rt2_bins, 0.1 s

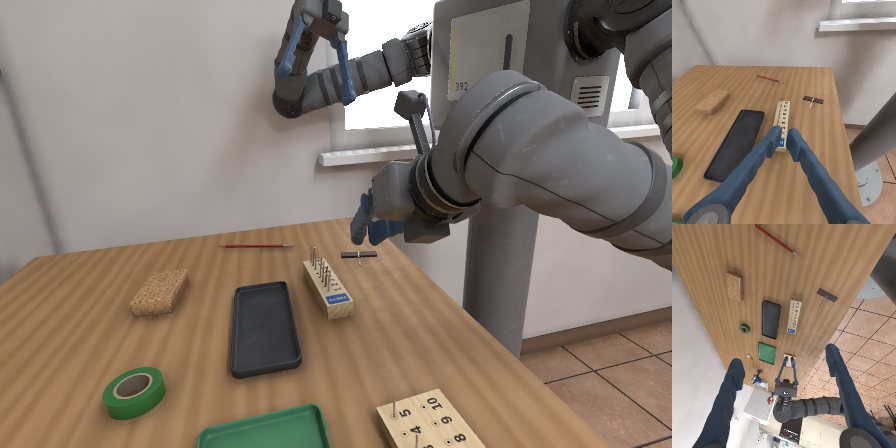R 413 -97 1141, 32 42 -85, -93 -4 -37, 124. L 479 164 951, -3 -84 -55, -96 17 -20, 9. Camera 729 560 1128, -43 -84 -33, -88 47 -5

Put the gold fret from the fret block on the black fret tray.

0 128 128 128 128 128 128 0 133 118 117 134 129 125 236
